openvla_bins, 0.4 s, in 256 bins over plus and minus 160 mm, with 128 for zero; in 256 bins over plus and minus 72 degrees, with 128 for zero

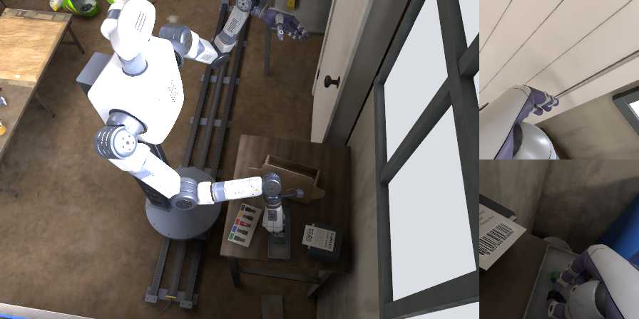R 167 278 1432, 30 50 81, -20 87 -46, 3, tips 15 33 124, 16 59 125, 7 44 67, -9 41 58, -21 40 53. L 199 -456 1351, 39 89 -25, -85 24 -46, 96, tips 15 12 123, 21 -106 124, 4 -106 125, -13 -107 122, -28 -104 102. Base. Camera 1435, -3 -47 -88

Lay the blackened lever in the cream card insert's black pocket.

113 112 121 114 109 95 0 128 128 128 128 128 128 128 128 126 127 129 127 128 129 126 128 128 128 128 128 128 255 128 128 128 128 128 128 128 128 128 128 128 128 128 128 128 128 128 128
